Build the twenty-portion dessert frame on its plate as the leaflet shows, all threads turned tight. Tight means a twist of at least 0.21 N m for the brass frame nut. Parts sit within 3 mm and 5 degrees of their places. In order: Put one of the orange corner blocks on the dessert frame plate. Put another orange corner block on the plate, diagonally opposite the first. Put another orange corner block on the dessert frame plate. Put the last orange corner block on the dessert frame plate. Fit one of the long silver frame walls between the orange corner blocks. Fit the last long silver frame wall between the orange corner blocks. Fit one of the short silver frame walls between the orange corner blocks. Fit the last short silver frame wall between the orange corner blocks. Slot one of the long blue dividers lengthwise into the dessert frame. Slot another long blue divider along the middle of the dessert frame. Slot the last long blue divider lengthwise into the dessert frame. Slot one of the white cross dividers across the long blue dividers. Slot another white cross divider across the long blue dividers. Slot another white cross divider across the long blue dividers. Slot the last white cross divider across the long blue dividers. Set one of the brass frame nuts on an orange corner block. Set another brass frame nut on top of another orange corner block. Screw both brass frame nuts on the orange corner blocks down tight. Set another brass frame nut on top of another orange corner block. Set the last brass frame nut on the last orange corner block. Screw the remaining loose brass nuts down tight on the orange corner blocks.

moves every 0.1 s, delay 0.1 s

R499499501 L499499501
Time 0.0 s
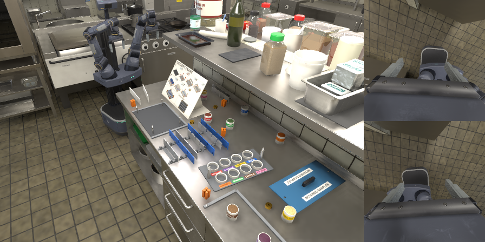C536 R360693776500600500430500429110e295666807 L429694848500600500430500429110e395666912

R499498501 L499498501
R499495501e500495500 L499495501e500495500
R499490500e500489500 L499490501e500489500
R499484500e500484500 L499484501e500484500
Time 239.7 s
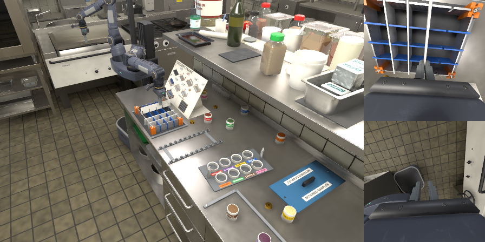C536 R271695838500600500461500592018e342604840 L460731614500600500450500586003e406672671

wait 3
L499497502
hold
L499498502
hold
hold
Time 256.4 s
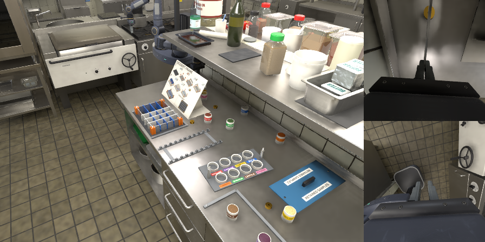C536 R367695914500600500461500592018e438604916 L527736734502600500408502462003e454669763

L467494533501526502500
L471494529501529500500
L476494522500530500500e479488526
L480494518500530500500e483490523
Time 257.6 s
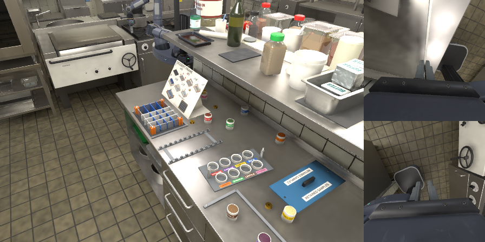C536 R367695914500600500461500592018e438604917 L501729756500600500438500578003e434654793

L495497504500513500500e498495509
L497498503500508500500e499497505
L499499501500504500500
hold
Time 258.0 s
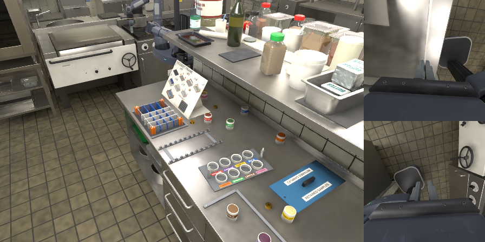C536 R367695914500600500461500592018e438603917 L499728757500600500450500587003e433652796

hold
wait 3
L502500500
hold
hold
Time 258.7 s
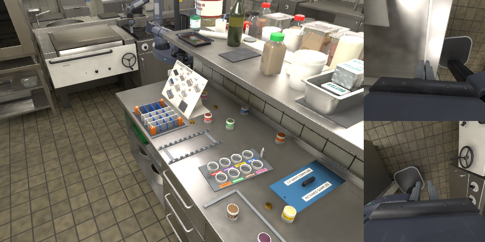C536 R367695914500600500461500592018e438603917 L499729757500600500450500587003e434652795

hold
B502500500
B508499500
B517498500
L499500499500501500500 B526498500
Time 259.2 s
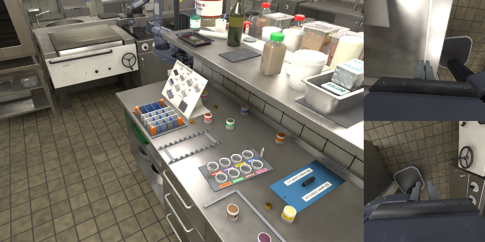C536 R366695913499600500461500592018e435603915 L498728756500600500450500587003e431652793

B535497500
B543496501
B550495501
B555495500
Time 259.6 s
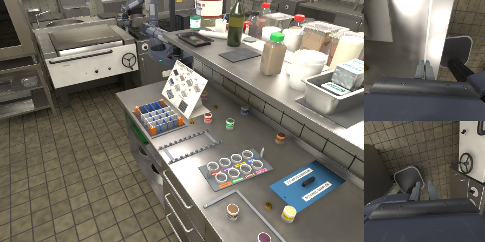C536 R352695903500600500461500592018e420603904 L484729746500600500451500587003e416652783

B561494500
B564494501
B566494501
B569494500
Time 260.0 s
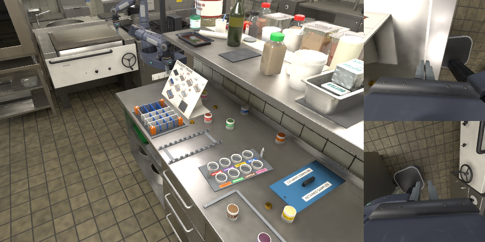C536 R329695888500600500461500592018e397603888 L462729731500600500450500587003e393652767

B567493500
B567493501
B564494501
B562495500
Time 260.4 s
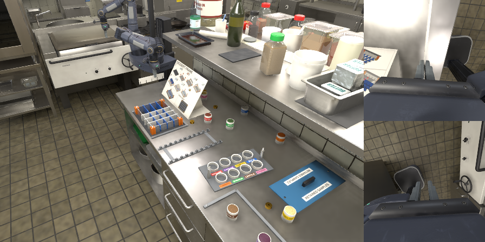C536 R304695871500600500461500592018e372603871 L437729714500600500450500587003e368652750

B556495500
B552495500
B544495501
B537496501
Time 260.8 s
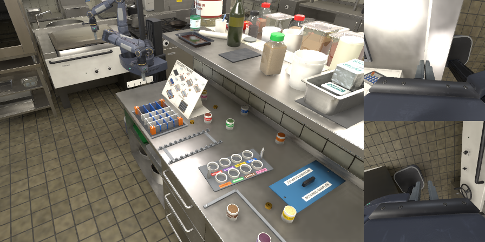C536 R284695857500600500461500592018e354603858 L417729700500600500450500587003e350652737

B529497500
B521498500
B511499500
hold
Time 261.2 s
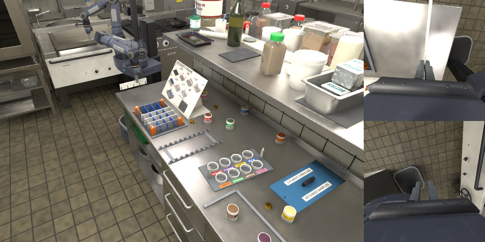C536 R275695850500600500461500592018e346603853 L408729694500600500450500587003e342652732

hold
hold
hold
L505499492
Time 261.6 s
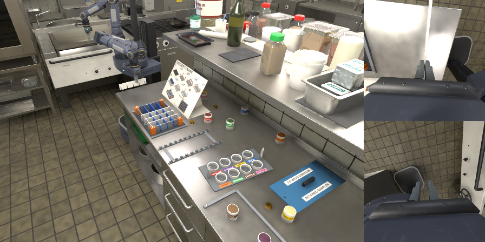C536 R275695850500600500461500592018e346603853 L408729694500600500450500587003e342652732

L512498484
L519497474e517501472
L524497465e522503466
L528496459e527503463
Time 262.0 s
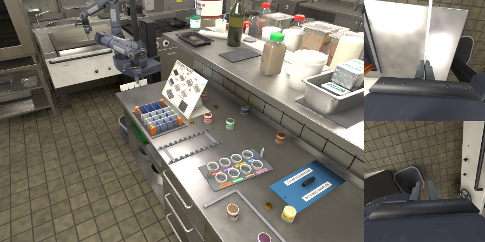C536 R275695850500600500461500592018e346603853 L414728685500600500450500587003e349652721

L530495457e530504464
L529496458e531506467
L530496457e533507468
L531496457e535508470
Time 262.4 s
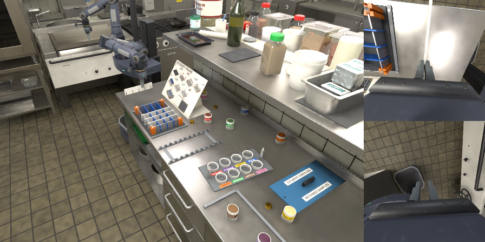C536 R275695850500600500461500592018e346604853 L426726666500600501450500587003e363655705

L530498458e536510472
L530500457e538513473
L530502458e540515475
L529505460e541517478
